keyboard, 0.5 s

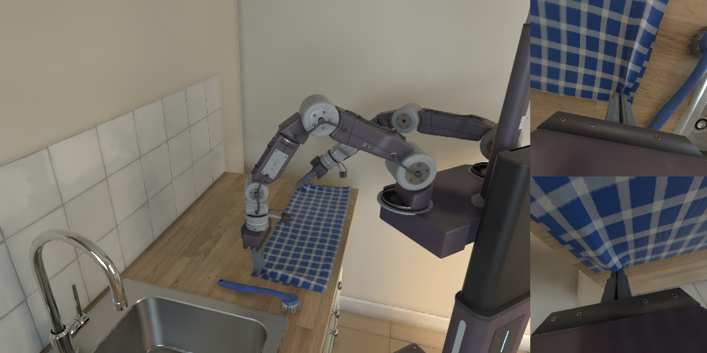R 140 715 1448, -66 72 22, -32 -1 -95, 2. L -30 730 920, 0 100 0, -32 -1 -95, 3. Camera 744, -1 43 90, 100 1 0

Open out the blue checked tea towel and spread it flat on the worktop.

R> d7 r17 w2 L> d9 r25 z2
